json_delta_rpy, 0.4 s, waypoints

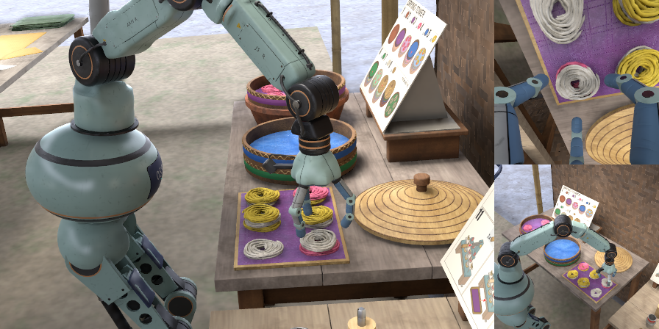R 452 -393 69, 0 0 -100, 67 74 0, 88, tips 0 -52 146, 45 26 146, -45 26 146. Base. Camera 387 -1579 690, -5 92 -38, 100 2 -8

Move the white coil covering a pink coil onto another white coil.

{"arm": {"position": {"x": -0.9, "y": 1.5, "z": -24.5}, "rotation": {"roll": -0.2, "pitch": -0.1, "yaw": 0.0}, "thumb": {"thumb_x": 0.0, "thumb_y": 0.1, "thumb_z": 0.0}, "index": {"index_x": 0.0, "index_y": 0.1, "index_z": 0.0}, "middle": {"middle_x": -0.2, "middle_y": 0.2, "middle_z": 0.0}}}
